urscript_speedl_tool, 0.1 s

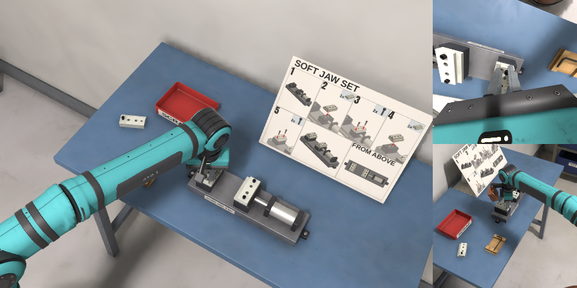R 31 1136 658, 0 100 0, -100 0 1, 14. Camera 1240, 4 83 56, 100 -5 0

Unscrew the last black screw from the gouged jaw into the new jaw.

speedl(in_tool([-0.026, 0.031, 0.002, 0.00, 0.00, 0.00]), a=5)
rq_move(224)
